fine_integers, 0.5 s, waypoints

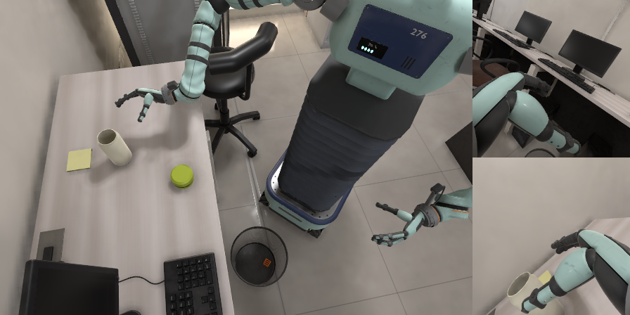R 493 -565 907, 99 -7 -16, -7 -100 0, 81, tips 13 -11 103, 18 89 104, 3 90 105. L 344 212 826, 26 -92 -29, -97 -25 -7, 81, tips 13 10 103, 18 -89 104, 3 -90 105. Camera 743 0 1579, -40 -27 -88, -57 82 1
49317,-56535,90737,23563,-774,20100,8060,1258,-1070,10313,1753,8868,10437,319,8974,10535,34398,21195,82568,16165,-13184,12672,8060,1284,1042,10292,1754,-8943,10382,329,-8967,10510

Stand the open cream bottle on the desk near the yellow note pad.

done
